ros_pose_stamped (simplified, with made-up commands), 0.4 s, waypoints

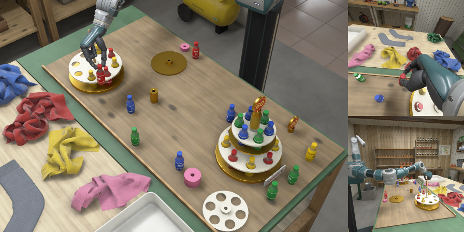R 757 -215 206, 20 46 -87, 91 -41 0, 6, tips 15 30 124, 16 58 125, 7 45 65, -10 41 59, -21 41 53. Base. Camera 1490 715 1193, -53 -42 -74, -62 78 0
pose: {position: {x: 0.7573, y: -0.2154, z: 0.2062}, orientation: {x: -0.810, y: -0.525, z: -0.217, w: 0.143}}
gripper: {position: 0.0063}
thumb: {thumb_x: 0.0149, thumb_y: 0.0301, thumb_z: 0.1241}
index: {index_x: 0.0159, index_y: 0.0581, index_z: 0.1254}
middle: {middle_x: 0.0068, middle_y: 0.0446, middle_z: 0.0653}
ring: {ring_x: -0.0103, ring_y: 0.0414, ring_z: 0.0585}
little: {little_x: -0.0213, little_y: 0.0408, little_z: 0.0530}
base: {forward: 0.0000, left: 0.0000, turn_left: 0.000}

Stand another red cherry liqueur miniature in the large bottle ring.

pose: {position: {x: 0.7441, y: -0.3579, z: 0.1940}, orientation: {x: -0.810, y: -0.526, z: -0.217, w: 0.140}}
gripper: {position: 0.0000}
thumb: {thumb_x: 0.0153, thumb_y: 0.0367, thumb_z: 0.1226}
index: {index_x: 0.0162, index_y: 0.0527, index_z: 0.1236}
ring: {ring_x: -0.0098, ring_y: 0.0411, ring_z: 0.0591}
little: {little_x: -0.0207, little_y: 0.0407, little_z: 0.0529}
